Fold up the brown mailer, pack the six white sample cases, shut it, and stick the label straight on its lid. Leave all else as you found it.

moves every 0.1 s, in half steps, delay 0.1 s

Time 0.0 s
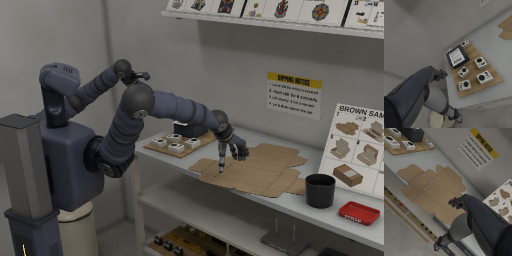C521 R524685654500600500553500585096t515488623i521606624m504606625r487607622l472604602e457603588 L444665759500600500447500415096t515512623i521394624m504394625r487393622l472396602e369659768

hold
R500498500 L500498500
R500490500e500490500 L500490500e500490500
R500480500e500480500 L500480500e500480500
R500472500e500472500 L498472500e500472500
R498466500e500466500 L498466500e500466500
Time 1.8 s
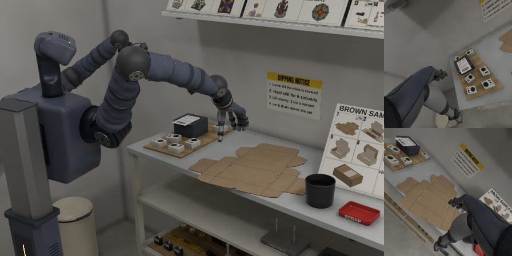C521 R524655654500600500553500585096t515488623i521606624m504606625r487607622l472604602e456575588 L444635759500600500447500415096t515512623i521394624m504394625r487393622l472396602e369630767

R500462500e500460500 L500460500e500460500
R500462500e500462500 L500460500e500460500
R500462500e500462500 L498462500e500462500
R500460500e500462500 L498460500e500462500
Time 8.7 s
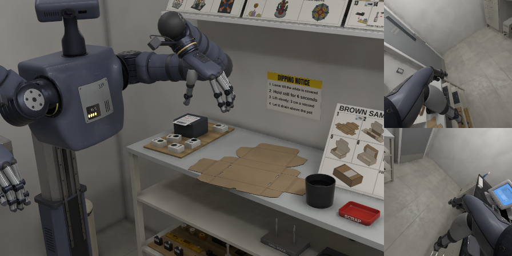C521 R398619486500600500582500443096t515488623i521606624m504606625r487607622l472604602e335538556 L506600561500600500418500557096t515512623i521394624m504394625r487393622l472396602e518594636

B565500499
B565500499
R502500499 B563500499
B559500500
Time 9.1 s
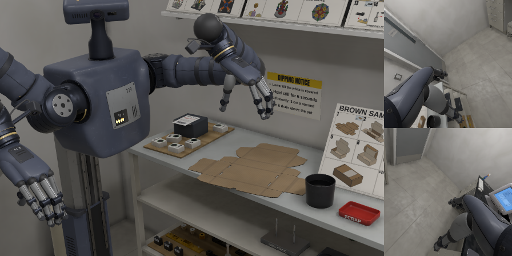C521 R421619470500600500582500443096t515488623i521606624m504606625r487607622l472604602e358538540 L529600545500600500418500557096t515512623i521394624m504394625r487393622l472396602e541594620

B553500500
B546500500
B538500500
B528500500
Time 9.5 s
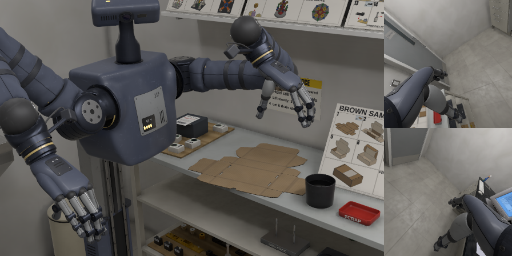C521 R441620456500600500582500443096t515488623i521606624m504606625r487607622l472604602e378538526 L549600531500600500418500557096t515512623i521394624m504394625r487393622l472396602e561594606

B517500500
hold
B501500504
B500500511
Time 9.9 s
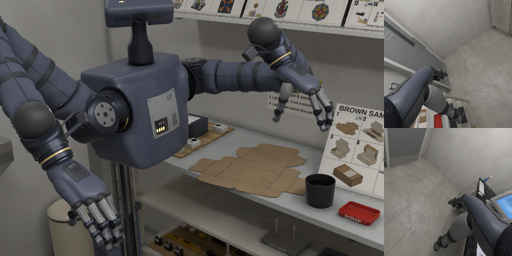C521 R448620450500600500582501443096t515488623i521606624m504606625r487607622l472604602e384538521 L557600525500600500418500557096t515512623i521394624m504394625r487393622l472396602e568594601

B500500518
B500500525
R509500498 B501500531
L506502501 B502500536
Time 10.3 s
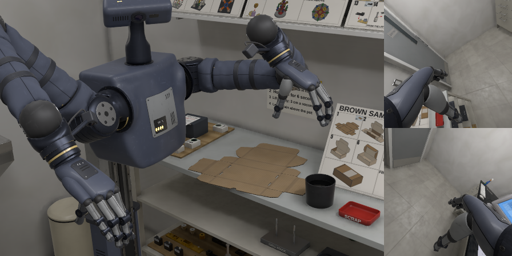C521 R454619451500600500585500447096t515488623i521606624m504606625r487607622l472604602e388538518 L559599531500600500415500553096t515512623i521394624m504394625r487393622l472396602e568594606

B502500541
B502500547
R500500502 B503500553
B503500557
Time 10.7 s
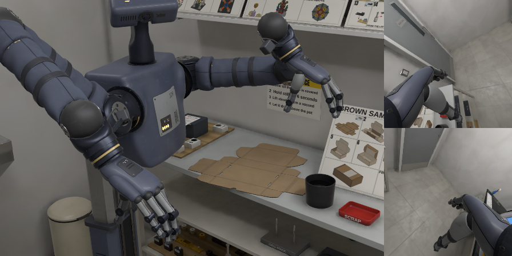C521 R475619453500600500591500458096t515488623i521606624m504606625r487607622l472604602e400538511 L568600545500600500409500542096t515512623i521394624m504394625r487393622l472396602e568594621

B503500562
R504500501 L501500502 B503500566
B503500570
B503500573
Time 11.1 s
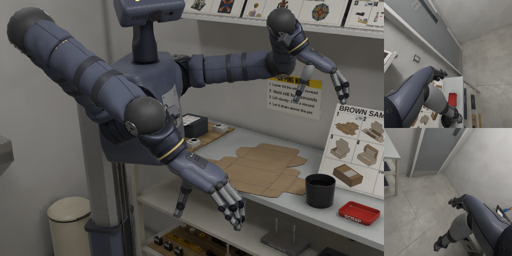C521 R505620459500600500597500476096t515488623i521606624m504606625r487607622l472604602e420538503 L579600568500600500403500524096t515512623i521394624m504394625r487393622l472396602e564594643

B504500576
B504500579
B504500581
B504500582
